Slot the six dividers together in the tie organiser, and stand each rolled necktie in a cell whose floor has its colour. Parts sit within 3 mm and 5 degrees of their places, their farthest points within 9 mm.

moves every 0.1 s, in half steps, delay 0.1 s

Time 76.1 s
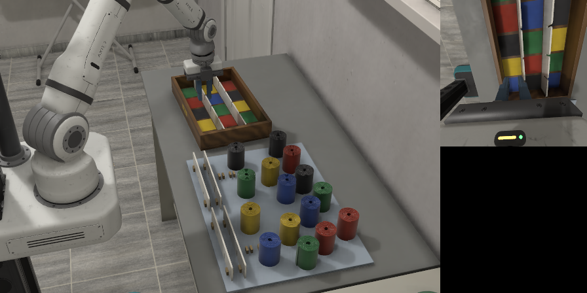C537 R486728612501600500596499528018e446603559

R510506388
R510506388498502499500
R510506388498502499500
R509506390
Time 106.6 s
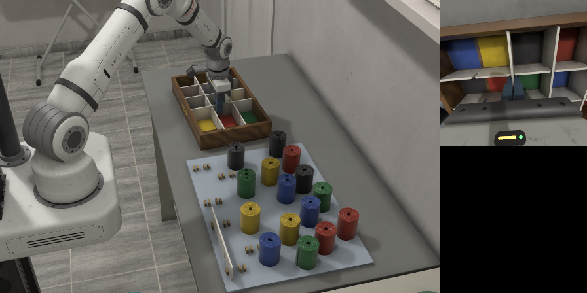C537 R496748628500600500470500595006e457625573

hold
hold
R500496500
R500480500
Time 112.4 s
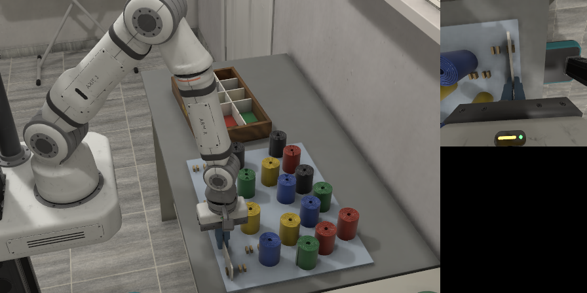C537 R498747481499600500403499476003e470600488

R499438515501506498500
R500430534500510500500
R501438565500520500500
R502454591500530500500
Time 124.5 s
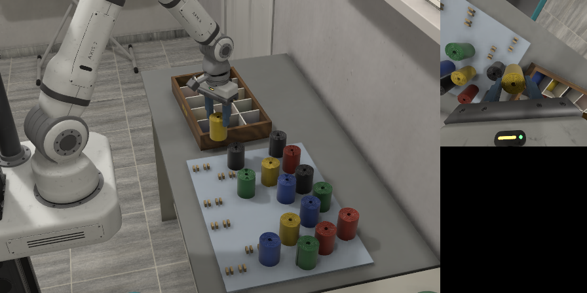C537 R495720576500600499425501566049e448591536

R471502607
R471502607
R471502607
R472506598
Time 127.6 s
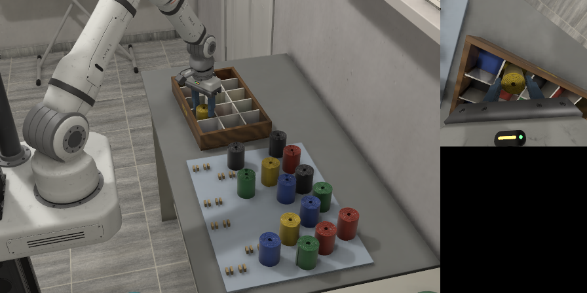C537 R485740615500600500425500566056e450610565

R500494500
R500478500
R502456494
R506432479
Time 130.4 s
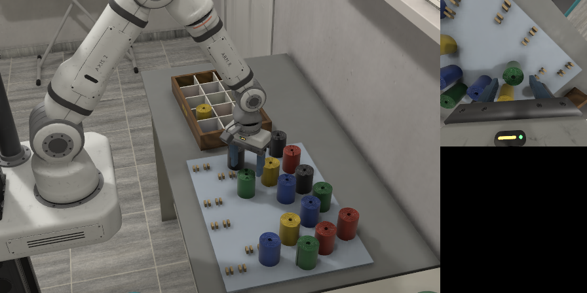C537 R515733535500600500417500556067e465597520

R498528499
R498532499
R500524500
R500514500
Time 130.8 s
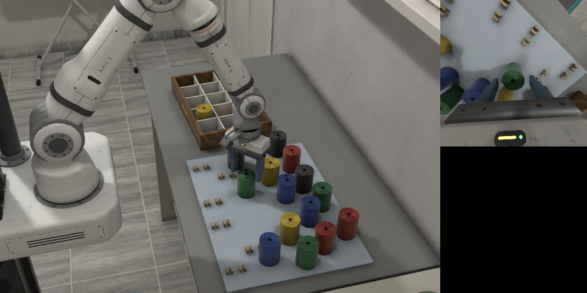C537 R515738534500600500417500556067e468599521

R500508500501500498480
R500506500
R498504499
R500502500
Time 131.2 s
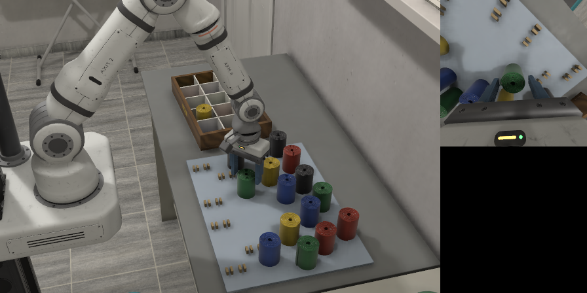C537 R515740534500600500417500556059e469600522

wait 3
R500500500500500500497
hold
hold
R500480500
R499458502
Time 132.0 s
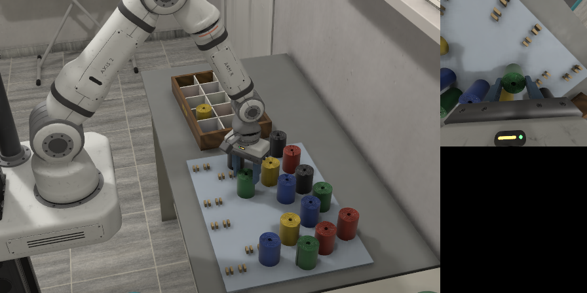C537 R515740534500600500417500556049e470600522

R498430506
R496414516
R491422546
R484444577
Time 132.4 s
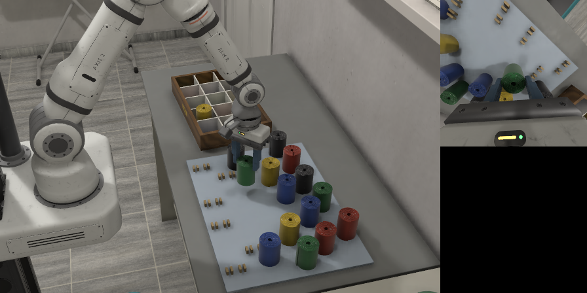C537 R514727536500600500417500556049e461593520

R483470598
R482488606
R479500607
R479502607
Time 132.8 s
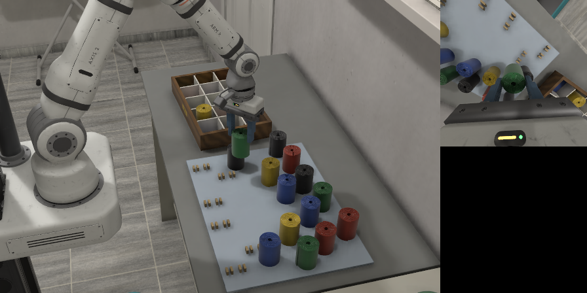C537 R511719555500600500417501556049e454591527

R479502607
R482502606
R482502606
R480502606
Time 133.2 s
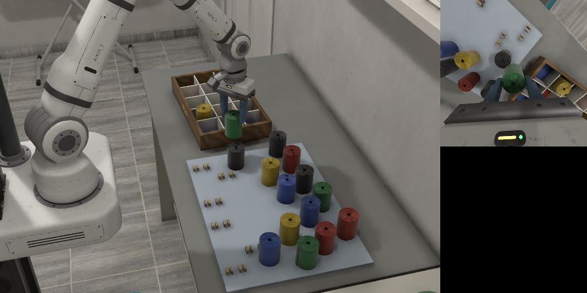C537 R507719578500600499417501556049e453595539

R479502607
R481502608
R481502608
R480502606
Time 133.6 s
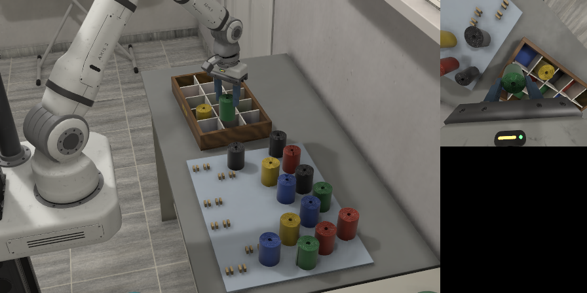C537 R503720601500600499417501556049e453601550

R480502606
R480502606
R483506598
R484510584
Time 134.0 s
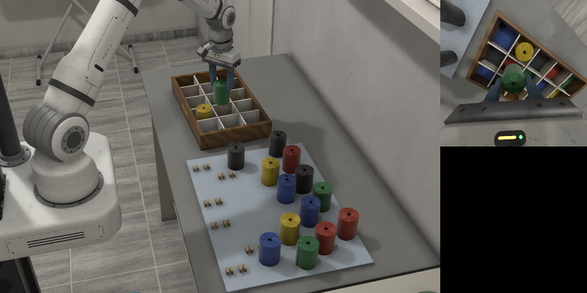C537 R498720624500600499417501556049e451609563

R490516556
R495520530502500501500
R498516510
R499508502
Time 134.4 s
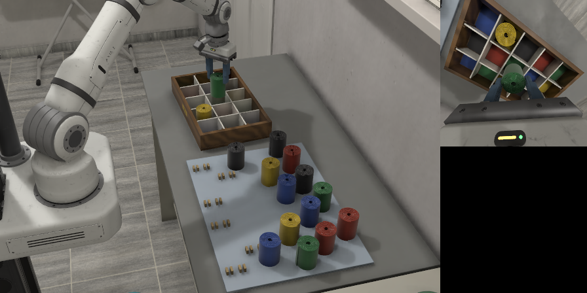C537 R496723636500600499417501556049e451617571

hold
R501500498
hold
hold
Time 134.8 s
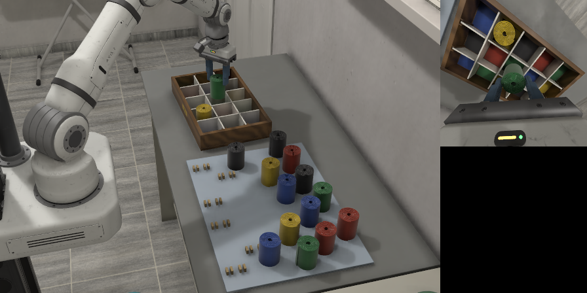C537 R496725637500600500417500556049e452618571

R500514500
R500530500
R500548500
R500556500
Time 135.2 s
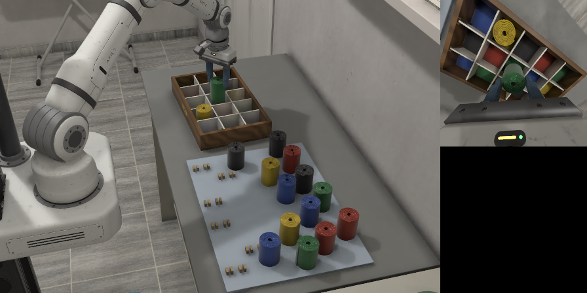C537 R496728637500600500417500556049e452619572

R500548500
R500536500
R500522500
R501516498
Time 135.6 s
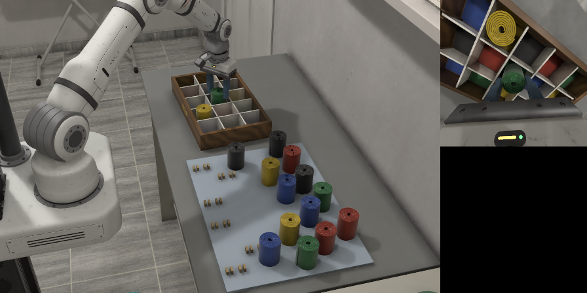C537 R496738637500600500417500556049e454624575

hold
R500504500
hold
hold
R500500500
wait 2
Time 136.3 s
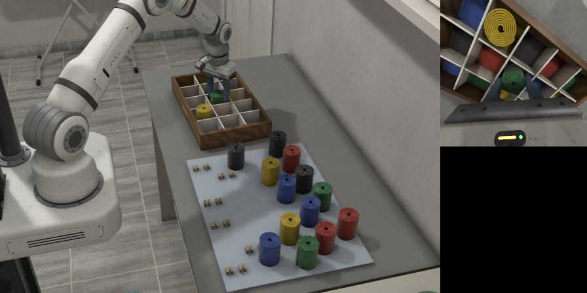C537 R496740637500600500417500556049e454625575

hold
R500500500500500500512
hold
hold
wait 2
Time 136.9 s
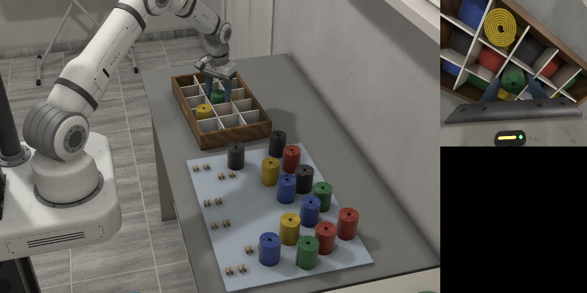C537 R496740637500600500417500556060e454625575

hold
R500492500
R500476500
R500456494
R502434477500502500500
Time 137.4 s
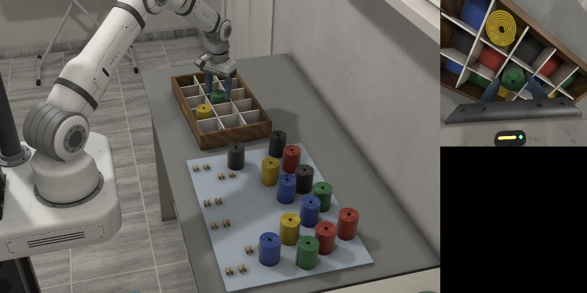C537 R496737637500600500417500556061e454624574

R509428454500504500506
R513448424500508500500
R516476401500510500500
R518496394500512500500
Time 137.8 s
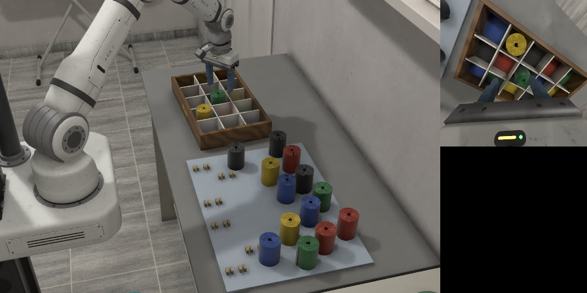C537 R498725625500600500419500559067e452613566

R519504392499512502500
R519508392497510501500
R519508392498510499500
R518506394498512499500
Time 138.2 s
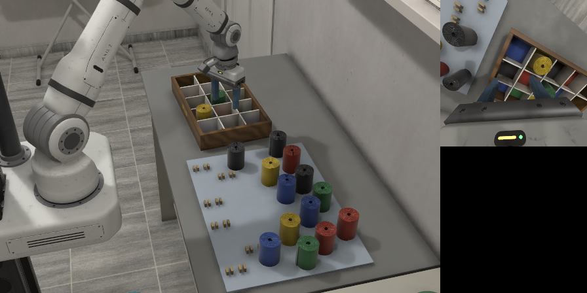C537 R502725602500600500424500565067e454604554

R518506394500512500500
R519508392500512500500
R518510394498510499500
R517512404498510499500
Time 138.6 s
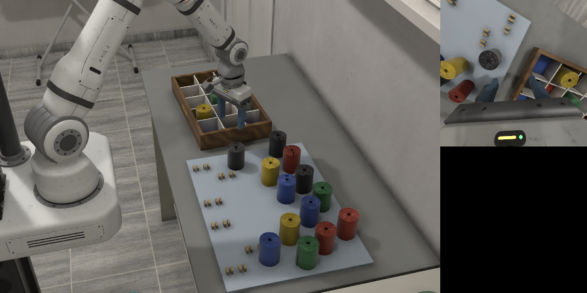C537 R506727579500600501431499572067e457599543

R512516423500508500500
R507520452
R504520478498502499500
R502516494
